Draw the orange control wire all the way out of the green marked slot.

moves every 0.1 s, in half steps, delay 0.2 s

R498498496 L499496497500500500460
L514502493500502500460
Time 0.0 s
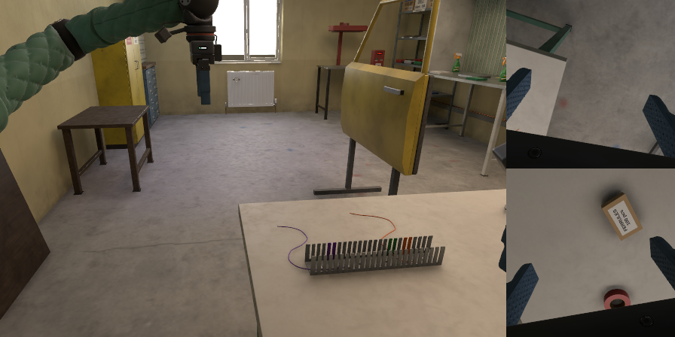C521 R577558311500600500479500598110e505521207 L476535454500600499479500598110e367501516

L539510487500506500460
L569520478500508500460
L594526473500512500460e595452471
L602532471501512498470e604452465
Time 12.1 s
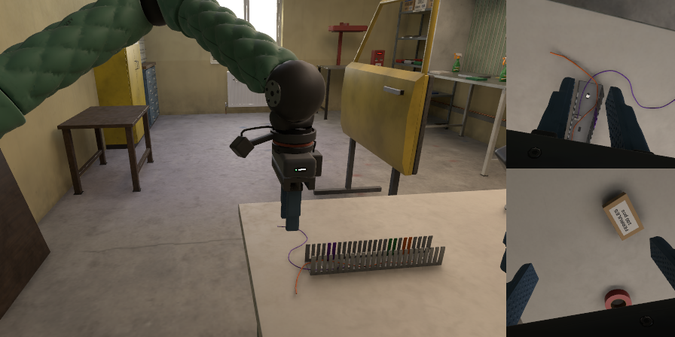C521 R577558310500600500479500598110e505521207 L520574377500600499489501599032e445478471

done
